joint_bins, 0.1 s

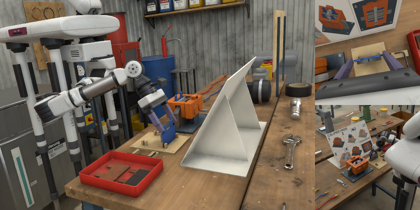R joints 90 81 -73 123 -103 84 29, 689 -212 79, 49 0 -87, 1 -100 0, 86. Torso joints 582. Base. Camera 1107 -962 400, -49 82 -28, 87 48 -11

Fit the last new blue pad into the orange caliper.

128 128 128 128 128 128 128 108 128 128 128 128
